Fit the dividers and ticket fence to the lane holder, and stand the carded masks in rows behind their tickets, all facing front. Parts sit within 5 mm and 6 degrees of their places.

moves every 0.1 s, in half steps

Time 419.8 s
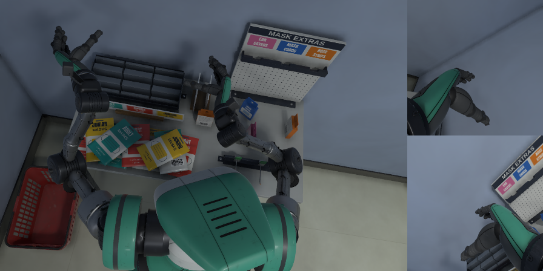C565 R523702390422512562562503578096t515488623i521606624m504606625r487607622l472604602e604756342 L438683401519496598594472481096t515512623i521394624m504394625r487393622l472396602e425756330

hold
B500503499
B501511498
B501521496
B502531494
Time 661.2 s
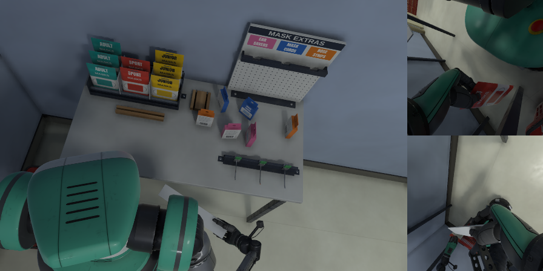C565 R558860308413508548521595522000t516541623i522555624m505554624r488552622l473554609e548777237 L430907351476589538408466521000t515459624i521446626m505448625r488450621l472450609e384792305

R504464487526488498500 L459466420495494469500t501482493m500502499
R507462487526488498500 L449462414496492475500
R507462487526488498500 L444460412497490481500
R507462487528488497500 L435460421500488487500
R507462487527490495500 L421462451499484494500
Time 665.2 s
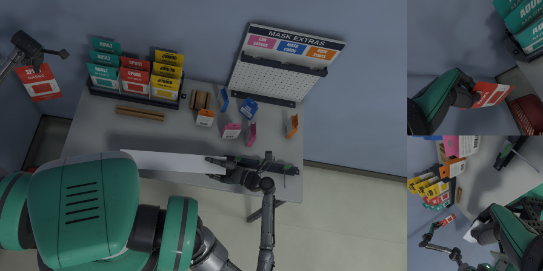C565 R536764346407474527482593531000t512540623i518554624m504554624r487553621l473554609e572753239 L385758419474593476512478403000t516459624i521446626m505448625r488450621l472450609e354733340

R478494536473502500500 L589436486511514503500
R479494533473500500500 L592440482511518503500
R482496527478500500500t509529485i500485493 L594442481511520503500
R488496520483502502500 L594442481510518502500e536480531
R494498510 L595440478510518502500e539472532
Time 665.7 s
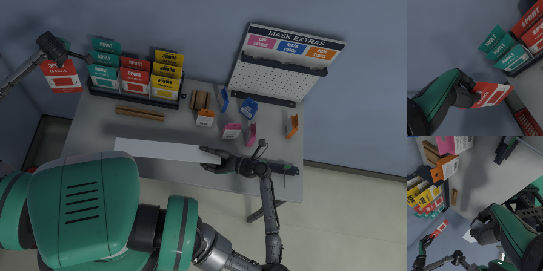C565 R531763354408480533482598511000t514541623i520554624m504555624r487553621l473554609e580746248 L410742415468594490496488401000t516459624i521446626m505448625r488450621l472450609e363730348

R499498503497500499500 L593440479510518502500e537456528
L593442479512518501500r500501499e534444523
L594440481512518501500e537436519
L595442483510518502500e549442522
L594444485510516502500e552444518
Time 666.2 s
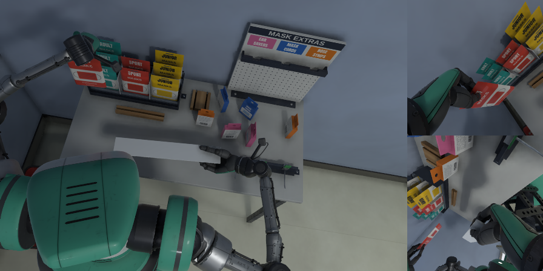C565 R531763354407480532483598511000t514541623i520554624m504555624r487553621l473554609e581746249 L436726411466594505480498402000t516459624i521446626m505447625r487449621l472450609e374715355

L596448498510514502500e560446516
L598452510510510502500e574450516
L600460523509506500500
Rt510529485 L597466531508502498500
L581474530
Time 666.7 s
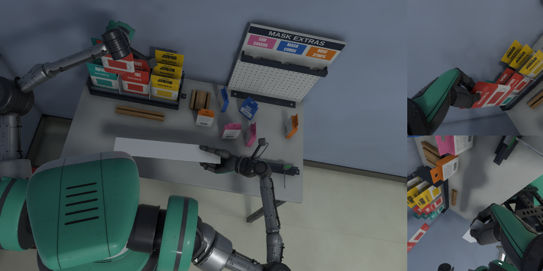C565 R531763354407480532483598511000t514541623i520554624m504555624r487553621l473554609e581745249 L462715416466593514474505404000t516459624i521446626m505447625r487449621l472450609e395703359

L560480525506500499500
L532488515
hold
hold
hold
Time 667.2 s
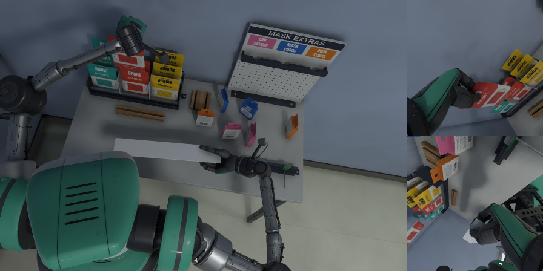C565 R531763354407480532483598511000t516541623i520555624m504555624r487552621l473554609e581745249 L468713419466593516474507404000t516459624i521446626m505447625r487449621l472450609e404701360

L504502525502500499500
L510502554505500497500
L513504581508502498500
L513508595510502497500
L513524590
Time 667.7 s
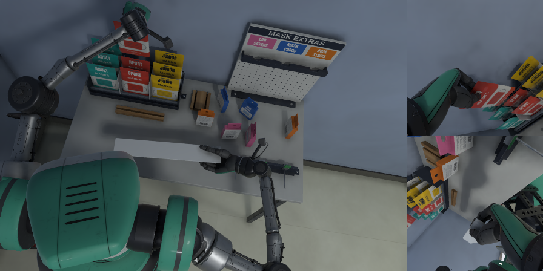C565 R531763354407480533483598511000t516541623i520555624m504555624r487552621l473554609e581745249 L471715437468593521473512404000t516459624i521446626m505447625r487449621l472450609e412702360

L510544576500500500500
L507564553491500500500
L504576534487500500500
L503572523487500502500e529516496
L502560517489500501500e527506495
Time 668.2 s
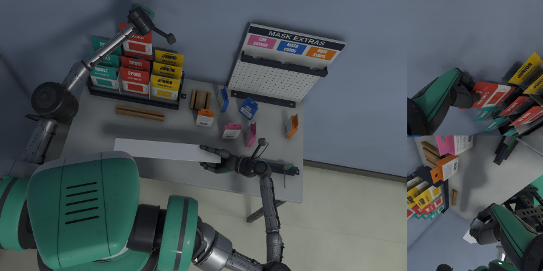C565 R531763354407481532483598511000t516541623i520555624m504555624r487552621l473554609e581745249 L472733448467594511474502404000t516459624i521446626m505447625r487449621l472450609e424707359

L500530509494500501500
L501508502
hold
Rt506528485i500484493m500496499r501497499
L500504500
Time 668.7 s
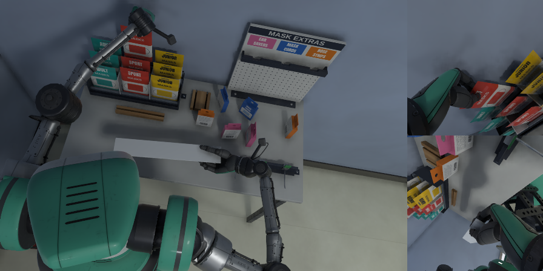C565 R531763354407480532483598511000t516541623i522555624m504555624r488553621l473554609e581746249 L472736449467594509474501404000t516459624i521446626m505447625r487449621l472450609e427707359

L501526502
Ri498482492m500496498 L499550503502502499500
L499560503
Ri500483493 L498560501500500500500
Ri504485494 L501552502
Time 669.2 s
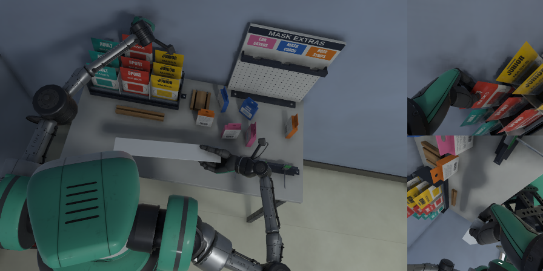C565 R531763354407481532483598511000t518542623i519555625m504554624r488551621l473554609e581746249 L472749449467594510473501404000t516459624i521446626m505447625r487449621l472450609e422714361

L501544502t501483493r500501500
Rt502527485i499482491 L500542500
L499544498
L500536500
L498524501r500503499
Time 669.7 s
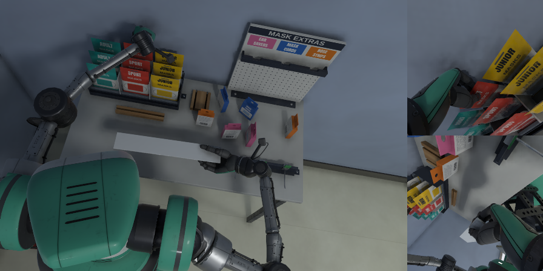C565 R531763354407481532483598511000t519542623i521555624m504554624r488552621l473554609e581746249 L472760450467594510473501404000t515459624i521446626m505447625r487449622l472450609e421720362

L500510500
Rt500527486i499482492
hold
hold
R498496510 L499502498t501487495i500511495m500501499r501502499
R498492521 L500502496t500496499i500504499m500501500r500501500
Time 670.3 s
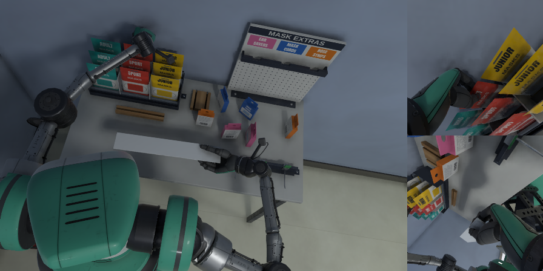C565 R531763354407480532483598511000t518542623i521555625m504554624r488552621l473554609e581745250 L472761449467594510473501404000t515459624i521446626m505447625r487449622l472450609e420720362

R496486536 L500502496t500501500i500499500m500499500r500499500l500499500
R495484547500502500500e526468545 Lt500501500i499499500m500499500r500498500l500498500
R494482555t499527486m501496498 L499500498t500501500i499498500m500498500r500497500l500497500e498492501
R494480557497504499500 L500490500t500502500i500498500m500497500r500497500l500497500
R494478559 L498468501t500505499i500493499m500494500r500493500l500494500
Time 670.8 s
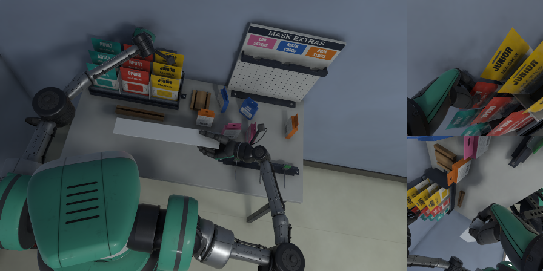C565 R530759367408481534484598511000t518542623i521555625m505555624r488552621l473554609e587736263 L472760449467594510473501404003t515462624i521444626m504445625r487447622l472447609e420719362

R494480557 L499448498t500509500i500491499m500491500r500489500l500486500
R491478556500502500500 L499428498i500493500r501492500l500488500
R490480555500504500500 L499420494502500499500r501494500
R486484548500504500500 L498438474508502498500m500498500l500497500
R482486539t498527486 L493460452516504496500l500499500
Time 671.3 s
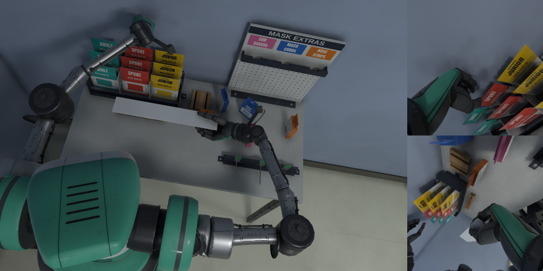C565 R528754382408482536485598510000t518541623i521555625m505555624r488552621l473554609e590722279 L472744447468594513473504404020t515470624i521435626m504436625r488435622l473433609e418713362

R477488534499502498500 L489474438520504494500e406492506
R471488535 L485478422525504492500
R462490535 L485482406529504492500
R452492534e492482545 L487486396531506491500
R447494527e492494540 L486488395533506490500t500502500i500499500m500498500r500498500l500498500
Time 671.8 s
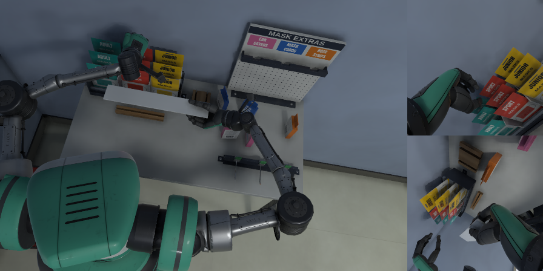C565 R518752392408483537486598510000t517541623i521555625m505555624r488552621l473554609e588713292 L470737426476589538469530410021t515471624i521435626m504435625r488435622l473433609e392712361

R446496521 L488488398533506490500
R447498516 L489490404533506490500i500499500l500499500
R459498512 L494498413531506491500e466506491
R471500508t497527486 L500506426531506491500e479506495
R486498503 L505512439534506492500e493510499
